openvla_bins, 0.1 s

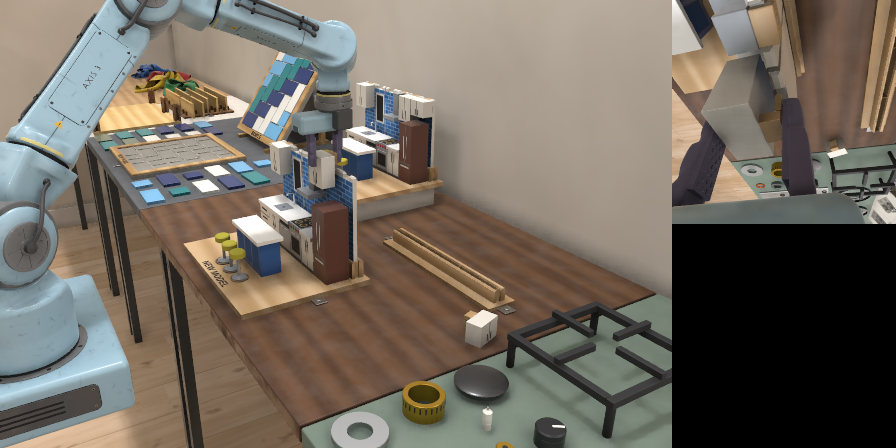R -3 -128 1194, 1 92 38, 87 -20 45, 41. Base. Camera 568, -2 -92 -38

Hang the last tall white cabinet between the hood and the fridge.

130 129 129 128 128 128 117 128 128 128
